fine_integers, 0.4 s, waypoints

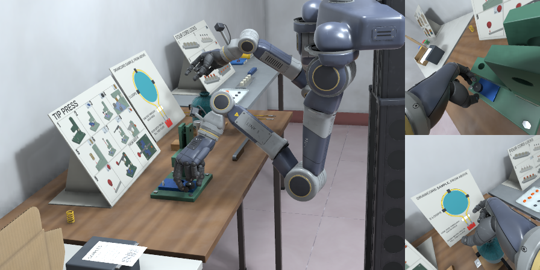R 491 -409 211, 71 33 -62, 42 -91 1, 48, tips 15 4 124, 15 90 125, 7 44 74, -10 40 66, -22 39 59. L 451 148 39, 0 0 -100, -76 -66 0, 31, tips 12 -24 124, 24 -70 125, 6 -70 125, -10 -40 66, -21 -39 59. Base. Camera 259 1650 714, 9 -94 -33, -100 -8 -6
49097,-40881,21095,-26069,-5823,-12681,4809,1511,353,12448,1492,8959,12541,650,4365,7444,-963,4041,6580,-2152,3870,5944,45138,14758,3863,28551,-13031,31,3107,1195,-2417,12381,2392,-7038,12514,629,-7009,12497,-999,-3975,6607,-2141,-3856,5941,0,0,0

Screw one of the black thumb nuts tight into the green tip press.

49122,-41002,21038,-26060,-5815,-12678,4780,1529,289,12444,1496,8979,12534,652,4373,7373,-966,4050,6533,-2055,3857,5951,45634,13969,3823,28553,-13047,7,3170,1476,-2363,12442,2378,-6980,12509,627,-6942,12479,-1007,-3979,6623,-2113,-3855,5940,1,-22,0
